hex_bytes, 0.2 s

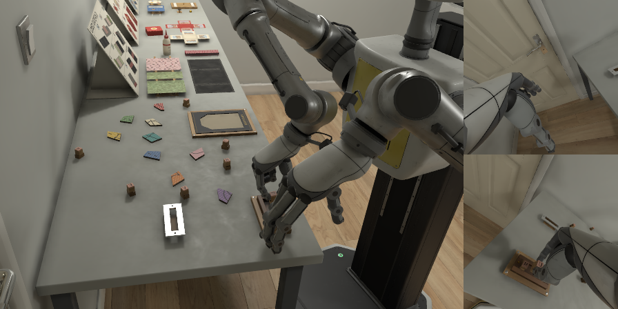R 124 622 800, 14 99 3, -98 14 -14, 4, tips 16 36 134, 17 64 136, 7 49 68, -11 46 60. L 128 441 493, 0 100 0, 91 0 42, 104, tips 9 10 133, 25 -112 135, 6 -113 135, -11 -113 131. Base. Camera 705, 2 54 84, 100 -4 0

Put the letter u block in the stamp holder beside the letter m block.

800800800800800800FFF8007FF80C800800800800800800800800800800800800800800800000800800800800800800800800800800800800800800800
